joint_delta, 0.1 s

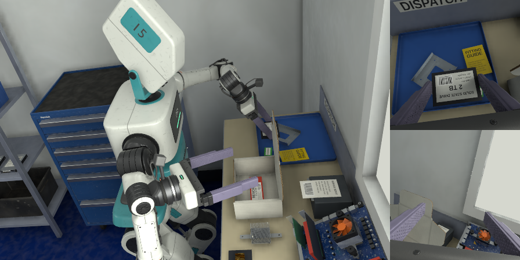R joints 7 39 68 142 -83 87 -3, 358 -344 334, 91 42 -7, 42 -91 4, 128. L joints 75 39 -66 128 -122 105 78, 464 139 99, 51 1 -86, 0 -100 0, 99. Torso joints 308. Base. Camera 400 -1040 946, -16 81 -57, 98 7 -17

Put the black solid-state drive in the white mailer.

R501504500499501500503500 L592441426530565511627495 T498
